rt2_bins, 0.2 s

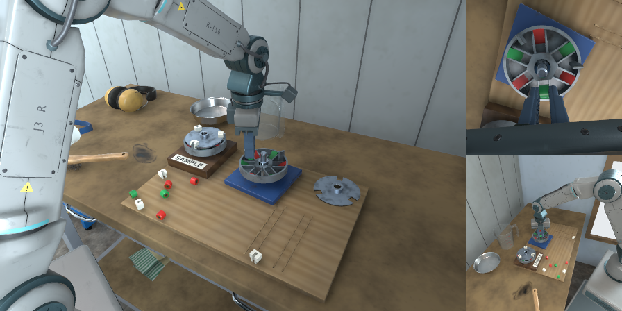R 551 131 955, 0 -1 -100, -72 -69 1, 13. Camera 157 -335 1371, 49 66 -57, 78 -63 -6

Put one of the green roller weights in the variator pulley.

0 128 128 120 128 128 128 233
